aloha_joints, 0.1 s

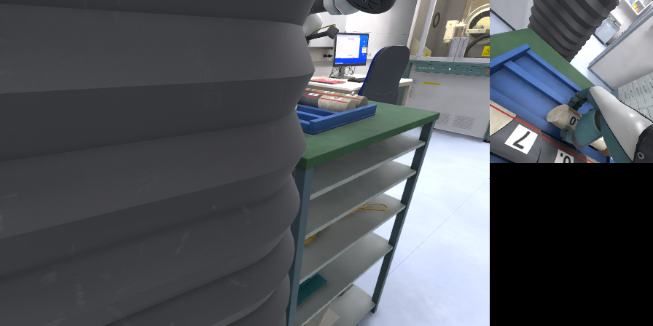R joints 2 59 85 92 -99 -104, 307 -480 920, 1 -4 -100, -20 98 -4, 42, tips 15 19 124, 24 76 125, 7 76 125, -9 41 58, -21 41 53. Torso joints 453. Base. Camera -315 -15 1060, 80 -44 -41, -48 -88 1
[0.035, 1.029, 1.476, 1.608, -1.720, -1.814, 0.44, 0.015, 0.019, 0.124, 0.024, 0.076, 0.125, 0.007, 0.076, 0.125, -0.009, 0.041, 0.058, -0.021, 0.041, 0.053, 0.453, 0.000, 0.000, 0.000]

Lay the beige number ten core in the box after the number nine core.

[-0.050, 1.069, 1.621, 1.537, -1.624, -1.723, 0.28, 0.018, 0.053, 0.113, 0.022, 0.057, 0.121, 0.006, 0.059, 0.119, -0.010, 0.042, 0.056, -0.021, 0.041, 0.052, 0.453, 0.000, 0.000, 0.000]
